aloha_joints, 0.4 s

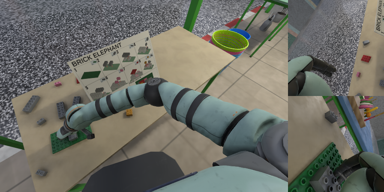R joints 75 -1 -89 69 68 -38 -2, 376 236 23, 31 7 -95, -20 98 0, 29, tips 12 16 104, 17 57 104, 3 58 105. L joints 45 100 -14 107 127 -87 37, 449 382 407, 0 0 -100, -95 30 0, 81, tips 13 10 103, 18 -89 104, 3 -90 105. Torso joints 269. Base. Camera 115 -19 604, 53 -19 -83, -29 -96 3
[0.792, 1.746, -0.238, 1.869, 2.220, -1.524, 0.649, 1.00, 0.013, 0.010, 0.103, 0.018, -0.089, 0.104, 0.003, -0.090, 0.105, 1.311, -0.021, -1.548, 1.199, 1.188, -0.665, -0.037, 0.36, 0.012, 0.016, 0.104, 0.017, 0.057, 0.104, 0.003, 0.058, 0.105, 0.269, 0.000, 0.000, 0.000]

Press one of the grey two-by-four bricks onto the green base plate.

[0.792, 1.748, -0.238, 1.872, 2.220, -1.522, 0.650, 1.00, 0.013, 0.010, 0.103, 0.018, -0.089, 0.104, 0.003, -0.090, 0.105, 1.354, 0.025, -1.519, 1.290, 1.203, -0.722, 0.020, 0.53, 0.012, 0.010, 0.104, 0.017, 0.067, 0.105, 0.003, 0.067, 0.105, 0.269, 0.000, 0.000, 0.000]
